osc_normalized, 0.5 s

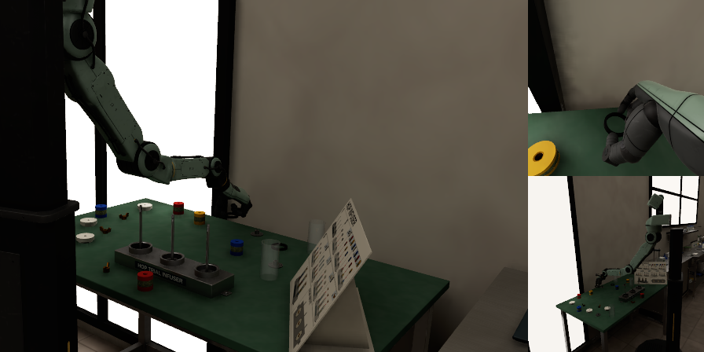R 791 -190 48, 27 21 -94, 63 -78 0, 29, tips 21 23 130, 22 89 132, 8 52 85, -13 49 75. Base. Camera -1078 -795 660, 94 25 -23, 27 -96 5

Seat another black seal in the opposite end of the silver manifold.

[-0.024, -0.007, 0.060, 0.000, 0.000, 0.000, 0.52, 0.000, 0.000, 0.000, 0.000, 0.000, 0.000, 0.000, 0.000, 0.000, 0.000, 0.000, 0.000, 0.000, 0.000, 0.000]
